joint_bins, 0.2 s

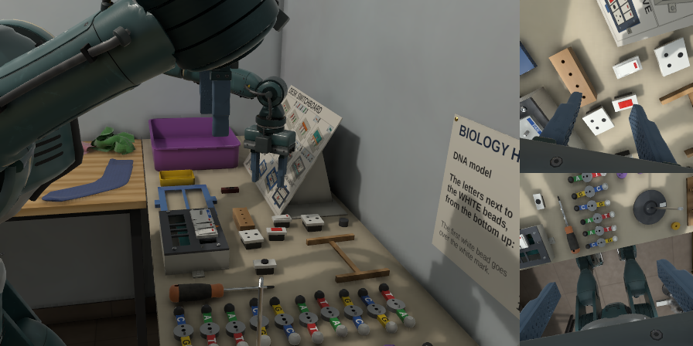R joints 121 25 -87 106 -59 97 -97, 349 -50 389, 0 0 -100, 0 -100 0, 110. L joints 92 49 -106 75 -85 77 76, 540 340 131, 0 0 -100, 77 -64 0, 55. Torso joints 407. Base. Camera 244 -726 562, 24 91 -35, 97 -24 4

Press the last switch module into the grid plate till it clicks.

128 128 128 128 128 128 128 255 123 116 130 106 131 126 184 127 128 128 128 128
